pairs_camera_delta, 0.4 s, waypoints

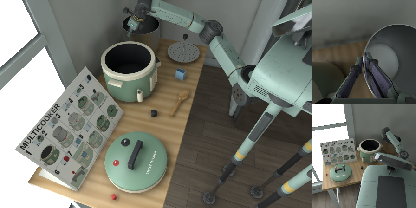R -147 -405 1262, -37 30 88, 51 -72 46, 7. Base. Camera 911, 0 -62 -79

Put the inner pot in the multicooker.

position x=+57 y=-43 z=-130 rotation rx=+5.9 ry=+1.3 rz=-2.9 grip=-7 | base forward=+0 left=+0 turn_left=+0.0
